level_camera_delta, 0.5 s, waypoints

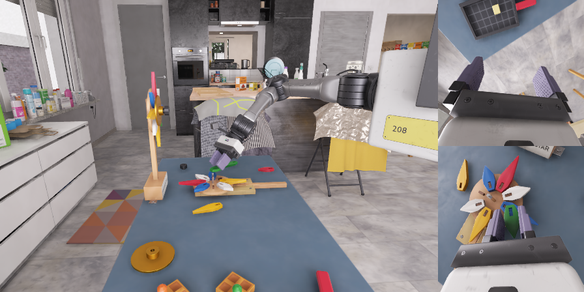R -9 329 845, -56 67 -49, -66 -1 75, 28. L 308 110 203, -24 95 20, 60 -2 80, 94. Base. Camera 1159, 0 30 95, 100 1 0

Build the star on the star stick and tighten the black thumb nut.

R520508475499485499472 L500500500 B500500500
